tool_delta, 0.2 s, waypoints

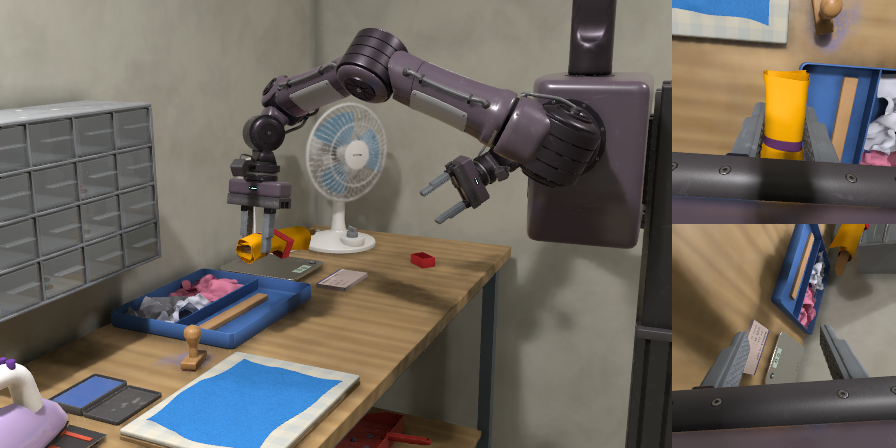R 215 379 1696, -82 50 -27, -47 -87 -16, 66. L -152 385 1396, -8 98 -16, -89 -1 45, 31. Base. Camera 1405, 0 24 97, 100 1 0

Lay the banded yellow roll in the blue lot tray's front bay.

R499500500500500500500 L500500500500500500495 B504498500
